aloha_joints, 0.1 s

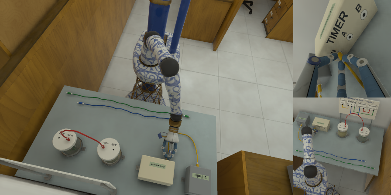R joints -22 67 11 95 39 -51 157, 679 235 43, 88 -1 -48, -48 0 -88, 12, tips 0 -21 146, 8 4 147, -11 4 147. Torso joints 572. Base. Camera 951 83 1102, -52 -4 -85, -19 98 7
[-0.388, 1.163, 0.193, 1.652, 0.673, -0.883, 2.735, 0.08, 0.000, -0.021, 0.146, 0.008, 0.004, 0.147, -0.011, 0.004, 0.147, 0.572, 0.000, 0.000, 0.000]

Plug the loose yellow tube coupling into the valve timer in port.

[-0.388, 1.163, 0.193, 1.654, 0.672, -0.885, 2.736, 0.00, 0.000, -0.022, 0.146, -0.007, 0.002, 0.141, 0.000, 0.004, 0.143, 0.572, 0.000, 0.000, 0.000]
